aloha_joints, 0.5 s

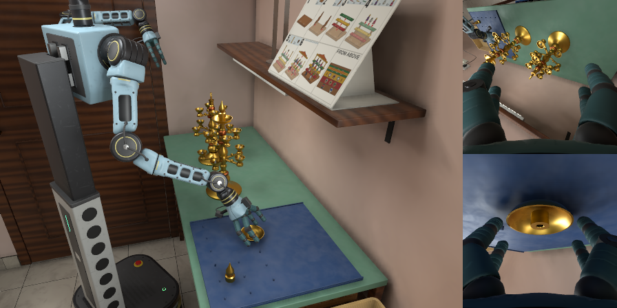R joints -25 12 34 80 -1 -34 -49, 253 -607 40, 29 -55 -78, 88 47 0, 95, tips 18 -56 131, 19 56 131, -19 55 131, -19 -55 131. L joints 116 67 -111 102 132 -72 -95, 460 200 486, -1 -59 -81, 56 66 -50, 112, tips 19 66 131, 19 -66 131, -19 -66 131, -19 66 131. Torso joints 915. Base. Camera -424 -1176 782, 63 63 -45, 71 -71 -1
[2.029, 1.162, -1.936, 1.788, 2.304, -1.262, -1.657, 1.00, 0.019, 0.066, 0.131, 0.019, -0.066, 0.131, -0.019, -0.066, 0.131, -0.019, 0.066, 0.131, -0.429, 0.213, 0.589, 1.402, -0.021, -0.597, -0.848, 0.85, 0.018, -0.056, 0.131, 0.019, 0.056, 0.131, -0.019, 0.055, 0.131, -0.019, -0.055, 0.131, 0.915, 0.000, 0.000, 0.000]

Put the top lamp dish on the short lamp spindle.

[2.029, 1.162, -1.936, 1.787, 2.305, -1.263, -1.657, 1.00, 0.019, 0.066, 0.131, 0.019, -0.066, 0.131, -0.019, -0.066, 0.131, -0.019, 0.066, 0.131, -0.426, 0.221, 0.583, 1.387, -0.014, -0.587, -0.853, 0.66, 0.018, -0.043, 0.131, 0.019, 0.045, 0.131, -0.019, 0.044, 0.131, -0.019, -0.043, 0.131, 0.915, 0.000, 0.000, 0.000]
